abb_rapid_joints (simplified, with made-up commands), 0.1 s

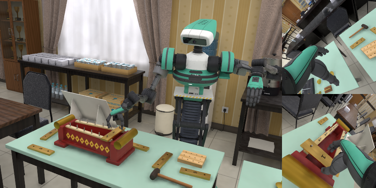R joints 31 18 2 82 -23 -105 79, 509 -453 189, 4 0 -100, -10 -100 0, 65, tips 15 6 125, 23 86 126, 6 86 126, -10 41 60, -22 40 54. L joints 43 82 -22 123 80 -74 24, 437 300 414, -1 0 -100, -97 24 1, 96, tips 15 12 123, 21 -106 124, 4 -106 125, -13 -107 122, -28 -104 102. Torso joints 324. Base. Camera 1902 -36 867, -94 -18 -30, -20 98 4
T_ROB_R: MoveAbsJ [30.9,17.9,2.2,81.6,-22.6,-104.8,79.2], v10, fine, tool0;
T_ROB_R: g_MoveTo 65.0;
T_ROB_R: Set_thumb [15.2,6.0,124.8];
T_ROB_R: Set_index [23.4,86.4,125.8];
T_ROB_R: Set_middle [6.1,85.7,125.8];
T_ROB_R: Set_ring [-9.7,41.1,59.9];
T_ROB_R: Set_little [-21.9,40.4,54.1];
T_ROB_L: MoveAbsJ [42.7,82.3,-22.3,123.4,80.2,-74.4,23.7], v10, fine, tool0;
T_ROB_L: g_MoveTo 96.0;
T_ROB_L: Set_thumb [15.1,12.0,123.1];
T_ROB_L: Set_index [21.1,-105.7,124.2];
T_ROB_L: Set_middle [4.0,-106.2,125.3];
T_ROB_L: Set_ring [-12.5,-106.9,121.5];
T_ROB_L: Set_little [-28.1,-104.4,102.2];
Set_torso [324.4];
Set_base [0.0,0.0,0.0];

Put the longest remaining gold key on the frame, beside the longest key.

T_ROB_R: MoveAbsJ [27.2,18.9,1.6,87.4,-19.2,-101.9,72.4], v300, fine, tool0;
T_ROB_R: g_MoveTo 65.5;
T_ROB_R: Set_thumb [15.2,7.0,124.8];
T_ROB_R: Set_index [23.4,86.9,125.8];
T_ROB_R: Set_middle [6.0,87.1,125.8];
T_ROB_R: Set_ring [-9.7,40.5,64.2];
T_ROB_R: Set_little [-20.9,38.4,57.1];
Set_base [0.1,0.1,0.0];
